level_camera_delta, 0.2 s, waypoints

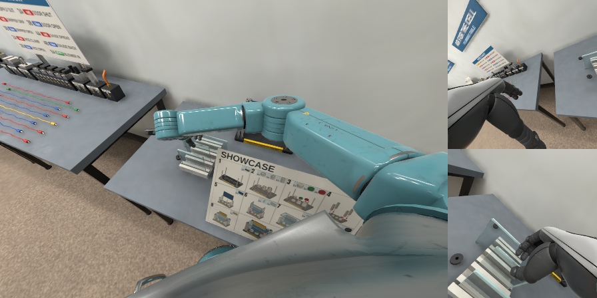R -113 451 394, 3 100 6, 34 -6 94, 23, tips 15 27 125, 24 66 125, 7 66 126. L -479 177 141, 0 100 0, 34 0 -94, 96, tips 15 12 123, 21 -106 124, 4 -106 125. Base. Head -20 52. Camera 1390, 0 79 62, 100 0 0

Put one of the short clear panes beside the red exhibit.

R500515500500501500499t500501500i500499500 L500500500 B500500500
